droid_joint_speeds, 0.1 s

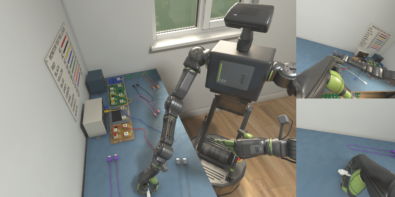R joints 49 7 -38 47 -2 -51 95, 723 -151 -3, 40 35 -85, 66 -76 0, 5, tips 19 33 107, 18 59 108, 7 45 62, -10 43 56, -22 42 50. L joints 67 53 -60 100 126 -55 18, 448 83 288, -49 -71 -50, -82 57 0, 72, tips 15 12 123, 15 -106 124, 6 -43 75, -10 -40 66, -22 -39 60. Torso joints 425. Base. Camera 976 111 898, -60 -47 -65, -56 83 -9

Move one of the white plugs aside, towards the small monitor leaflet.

[0.00, 0.00, 0.00, 0.00, 0.00, 0.00, 0.00, 1.00, -0.007, -0.030, 0.011, -0.010, 0.020, 0.015, 0.000, 0.000, 0.000, 0.000, 0.000, 0.000, 0.000, 0.000, 0.000, 0.00, 0.00, 0.00, 0.00, 0.00, 0.00, 0.00, 0.25, 0.000, 0.000, 0.000, 0.000, 0.000, 0.000, 0.000, 0.000, 0.000, 0.000, 0.000, 0.000, 0.000, 0.000, 0.000, 0.000, 0.000, 0.000, 0.00]
